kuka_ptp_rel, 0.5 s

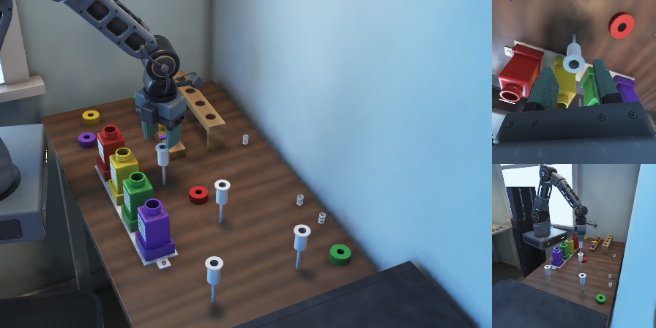R joints -9 17 121 0 42 -37, 435 56 899, 0 0 -100, 72 -70 0, 50. Torso joints 458. Base. Camera 338 -1093 1728, 19 76 -62, 98 -21 5

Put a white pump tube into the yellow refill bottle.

PTP_REL {A1 0.13, A2 1.33, A3 0.27, A4 0.00, A5 -1.99, A6 1.05}
